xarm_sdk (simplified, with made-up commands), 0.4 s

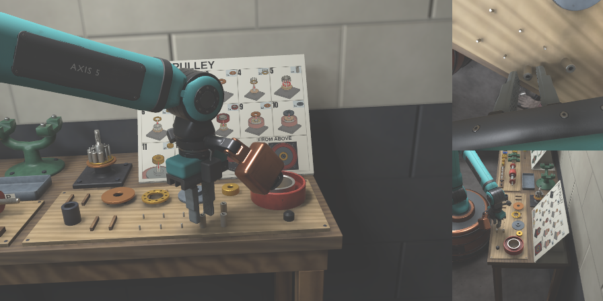R 667 -132 32, 0 0 -100, 100 -2 0, 26. Camera 195 -633 418, 69 63 -36, 66 -75 -5
arm.set_servo_cartesian([667.3, -131.9, 31.8, -179.8, 0.0, 88.8])
arm.set_gripper_position(202)

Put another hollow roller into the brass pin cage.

arm.set_servo_cartesian([667.2, -132.5, 44.4, -179.8, 0.0, 88.8])
arm.set_gripper_position(3)
